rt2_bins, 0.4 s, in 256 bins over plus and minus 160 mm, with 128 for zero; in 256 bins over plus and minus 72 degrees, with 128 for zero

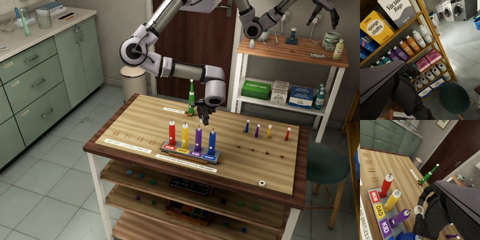R 115 -317 188, 1 -1 -100, -48 88 -1, 9, tips 15 28 108, 22 60 110, 5 45 63, -12 43 56, -28 40 51. L 520 278 461, 0 0 -100, -100 0 0, 96, tips 15 12 123, 26 -105 124, 5 -106 125, -16 -106 122, -40 -102 103. Base. Camera 387 -1355 953, -28 77 -58, 94 34 0

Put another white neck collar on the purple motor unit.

0 121 122 125 129 128 129 255 128 128 128 128 128 128 128 128 128 128 128 128 128 128 128 128 128 128 128 128 128 0 128 128 128 128 128 128 128 128 128 128 128 128 128 128 128 128 128 128
